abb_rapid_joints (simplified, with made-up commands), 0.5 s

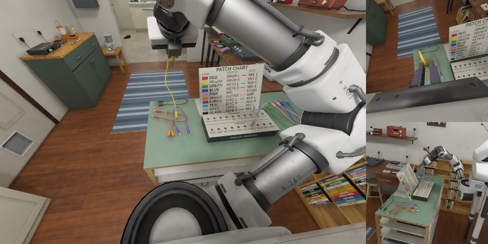R joints 74 111 -44 120 95 -91 55, 669 -29 1210, 71 0 -70, 1 -100 1, 13. Torso joints 566. Base. Camera 248 -10 1355, 66 -8 -75, -12 -99 0
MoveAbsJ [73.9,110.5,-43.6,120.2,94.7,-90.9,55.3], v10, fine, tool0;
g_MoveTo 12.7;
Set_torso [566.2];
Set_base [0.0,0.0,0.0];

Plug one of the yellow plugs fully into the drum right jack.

g_MoveTo 0.0;
